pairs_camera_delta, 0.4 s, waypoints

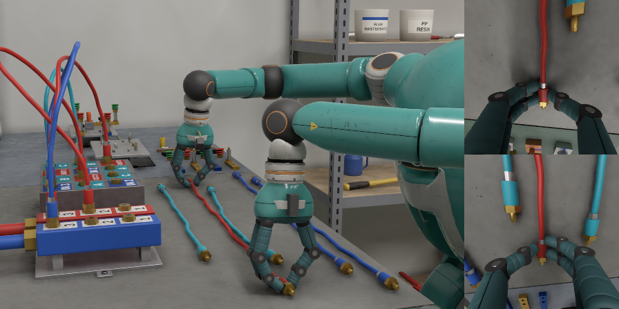R -98 62 1557, -9 94 32, -96 0 -27, 8, tips 0 -12 144, 12 12 146, -12 13 146. L 74 187 961, -2 100 5, 96 1 27, 9, tips 0 16 144, 12 -11 146, -12 -10 145. Base. Camera 395, 0 -98 -20

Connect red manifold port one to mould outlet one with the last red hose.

R: position x=+0 y=-13 z=-5 rotation rx=+0.2 ry=+0.2 rz=+0.0 grip=-8 thumb thumb_x=+0 thumb_y=+32 thumb_z=-21 index index_x=+0 index_y=-27 index_z=-14 middle middle_x=+0 middle_y=-26 middle_z=-13 | L: position x=+0 y=-9 z=+0 rotation rx=-0.1 ry=+0.0 rz=-0.1 grip=-9 thumb thumb_x=+0 thumb_y=-31 thumb_z=-19 index index_x=+0 index_y=+26 index_z=-13 middle middle_x=+0 middle_y=+24 middle_z=-13 | base forward=+0 left=+0 turn_left=+0.0
